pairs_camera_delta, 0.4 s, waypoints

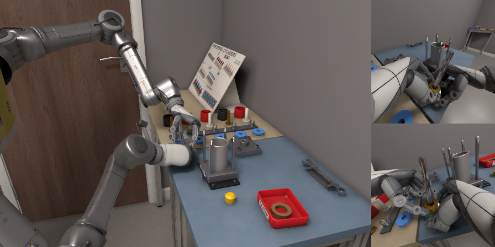R -8 104 937, 14 20 97, 99 4 -15, 27, tips 14 20 134, 17 77 135, 7 48 68, -11 47 60. L -9 77 921, -19 96 -19, -94 -12 32, 17, tips 15 -26 134, 16 -72 135, 7 -48 77, -11 -44 69. Base. Camera 500, -2 -91 -42

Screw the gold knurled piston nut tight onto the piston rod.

R: position x=+0 y=+0 z=+0 rotation rx=+0.0 ry=+0.0 rz=-0.1 grip=-15 thumb thumb_x=+3 thumb_y=+26 thumb_z=-6 index index_x=+3 index_y=-25 index_z=-7 middle middle_x=+0 middle_y=+0 middle_z=+0 ring ring_x=+0 ring_y=+0 ring_z=+0 | L: position x=+2 y=-1 z=+6 grip=-15 thumb thumb_x=+1 thumb_y=-14 thumb_z=-3 index index_x=+1 index_y=+12 index_z=-3 middle middle_x=+0 middle_y=+0 middle_z=-4 ring ring_x=+0 ring_y=+0 ring_z=-4 | base forward=+0 left=+0 turn_left=+0.0
